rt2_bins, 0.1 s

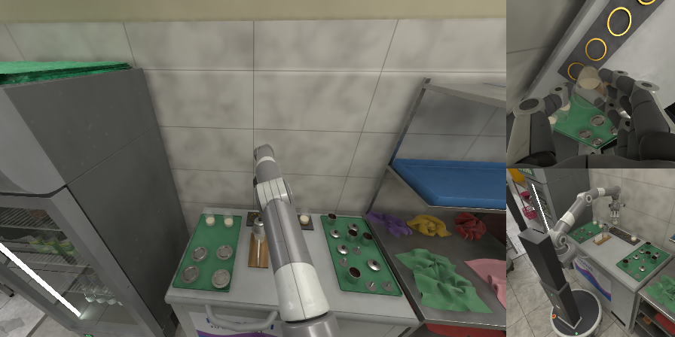R 799 -81 195, -3 -1 -100, -93 -38 3, 52, tips 0 -40 176, 30 21 178, 0 35 178, -30 18 178. Base. Camera 28 138 901, 83 -17 -54, -20 -98 0

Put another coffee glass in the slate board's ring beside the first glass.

0 125 111 120 128 127 127 192 128 128 128 128 128 128 128 128 128 128 128 128 128 128 128
